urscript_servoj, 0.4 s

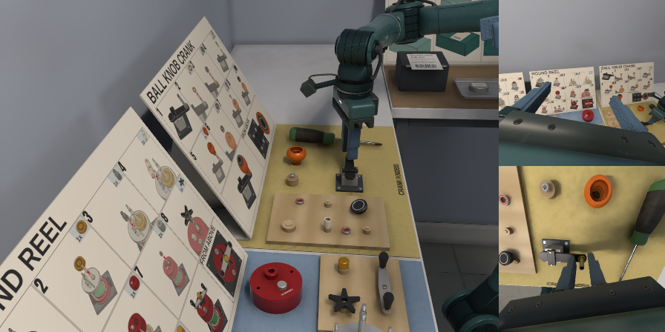R joints 67 55 -67 108 -101 97 54, 439 -259 46, 1 0 -100, -9 -100 0, 22. L joints 70 47 -25 124 -119 76 17, 498 167 409, 85 -47 -24, -52 -82 -24, 110. Torso joints 366. Camera 799 538 546, -16 -84 -52, -97 22 -5
servoj([1.1653, 0.9672, -1.1702, 1.8876, -1.7697, 1.6903, 0.9473]) # right
rq_move(203) # right
servoj([1.2204, 0.8227, -0.4397, 2.1605, -2.0777, 1.3188, 0.2901]) # left
rq_move(0) # left
set_torso([0.366])

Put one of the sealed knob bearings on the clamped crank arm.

servoj([1.2412, 0.9101, -1.1356, 1.9231, -1.7656, 1.7285, 0.9115]) # right
rq_move(196) # right
servoj([1.2194, 0.8232, -0.4393, 2.1597, -2.0772, 1.3178, 0.2891]) # left
